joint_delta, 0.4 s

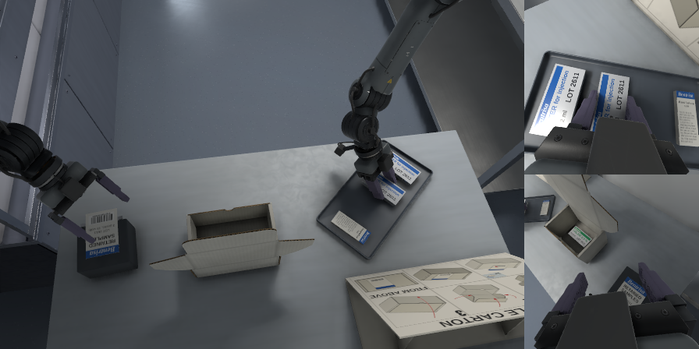R joints 11 34 -29 90 -54 -19 23, 459 -143 1063, 27 58 -77, 91 -41 0, 94. L joints -12 47 -58 75 29 -46 104, 227 491 874, 35 51 -79, 82 -57 0, 51. Torso joints 754. Base. Camera 691 207 1792, -45 -5 -89, -12 99 0

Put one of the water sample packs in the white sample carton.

L489543494574516471482494 B500500500
